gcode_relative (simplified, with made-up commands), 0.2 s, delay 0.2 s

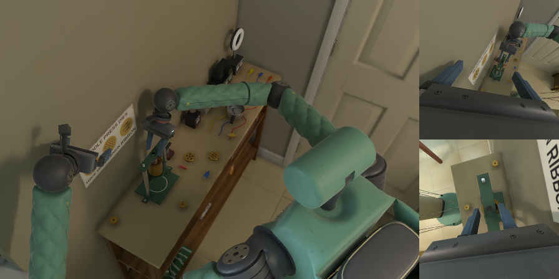R 682 138 246, -18 44 -88, 93 37 0, 42. L 602 391 561, 55 -58 -60, -78 -62 -11, 110. Camera -99 565 1467, 45 -41 -80, -64 -77 3

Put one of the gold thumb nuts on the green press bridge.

T1 G91 G1 X-23.6 Y-9.6 Z-5.4 A-2.4 B-1.7 C3.0 S41.7
T2 G91 G1 X-0.3 Y-0.2 Z0.2
